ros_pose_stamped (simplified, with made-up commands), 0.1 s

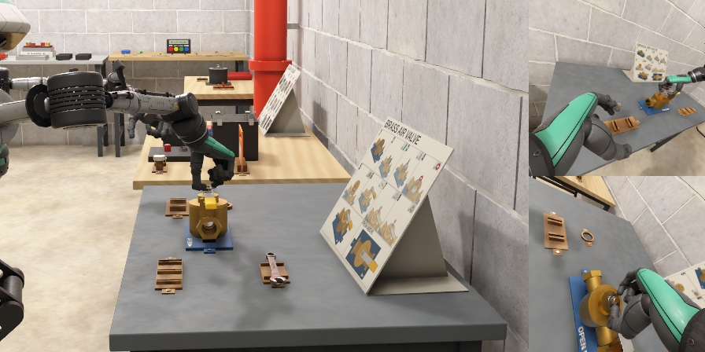R 560 -92 107, 1 -1 -100, 81 58 0, 10, tips 17 29 106, 18 65 108, 7 44 74, -10 40 66, -22 39 59. L 479 310 173, -20 -78 -59, -97 25 1, 67, tips 15 -6 124, 23 -87 125, 6 -88 125, -10 -41 66, -21 -39 59. Base. Camera 198 -1937 534, 25 95 -20, 97 -25 0
right_pose: {position: {x: 0.5599, y: -0.0923, z: 0.1067}, orientation: {x: 0.456, y: 0.890, z: -0.004, w: 0.005}}
right_gripper: {position: 0.0101}
right_thumb: {thumb_x: 0.0173, thumb_y: 0.0289, thumb_z: 0.1062}
right_index: {index_x: 0.0181, index_y: 0.0645, index_z: 0.1076}
right_middle: {middle_x: 0.0066, middle_y: 0.0436, middle_z: 0.0738}
right_ring: {ring_x: -0.0102, ring_y: 0.0401, ring_z: 0.0660}
right_little: {little_x: -0.0217, little_y: 0.0392, little_z: 0.0594}
left_pose: {position: {x: 0.4787, y: 0.3095, z: 0.1728}, orientation: {x: 0.549, y: -0.704, z: 0.274, w: 0.358}}
left_gripper: {position: 0.0667}
left_thumb: {thumb_x: 0.0152, thumb_y: -0.0058, thumb_z: 0.1245}
left_index: {index_x: 0.0235, index_y: -0.0875, index_z: 0.1253}
left_middle: {middle_x: 0.0063, middle_y: -0.0875, middle_z: 0.1253}
left_ring: {ring_x: -0.0100, ring_y: -0.0406, ring_z: 0.0656}
left_little: {little_x: -0.0210, little_y: -0.0393, little_z: 0.0594}
base: {forward: 0.0000, left: 0.0000, turn_left: 0.000}

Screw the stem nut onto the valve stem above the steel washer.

right_pose: {position: {x: 0.5618, y: -0.0909, z: 0.1066}, orientation: {x: 0.284, y: 0.959, z: -0.003, w: 0.001}}
right_thumb: {thumb_x: 0.0174, thumb_y: 0.0290, thumb_z: 0.1062}
right_middle: {middle_x: 0.0066, middle_y: 0.0437, middle_z: 0.0739}
right_ring: {ring_x: -0.0102, ring_y: 0.0403, ring_z: 0.0657}
right_little: {little_x: -0.0215, little_y: 0.0395, little_z: 0.0592}
left_pose: {position: {x: 0.4790, y: 0.3095, z: 0.1725}, orientation: {x: 0.549, y: -0.704, z: 0.274, w: 0.358}}
left_thumb: {thumb_x: 0.0154, thumb_y: -0.0060, thumb_z: 0.1245}
left_index: {index_x: 0.0235, index_y: -0.0879, index_z: 0.1254}
left_middle: {middle_x: 0.0063, middle_y: -0.0879, middle_z: 0.1255}
left_ring: {ring_x: -0.0100, ring_y: -0.0406, ring_z: 0.0650}
left_little: {little_x: -0.0214, little_y: -0.0393, little_z: 0.0588}
base: {forward: 0.0000, left: 0.0001, turn_left: 0.000}
